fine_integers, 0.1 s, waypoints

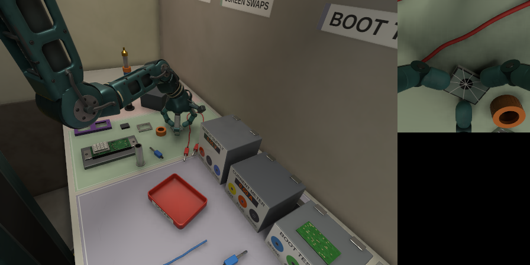R 407 160 8, 1 1 -100, -100 -1 -1, 37, tips 0 -25 134, 24 14 136, -24 14 136. Base. Camera 143 -403 468, 43 67 -61, 87 -49 7
40730,16031,771,-22233,21986,23,3702,0,-2453,13447,2406,1389,13634,-2435,1406,13644,0,0,0

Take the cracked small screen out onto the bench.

40776,16047,342,-22155,21943,-67,2312,0,-2461,13450,1962,1143,13389,-1982,1154,13396,-16,0,-2
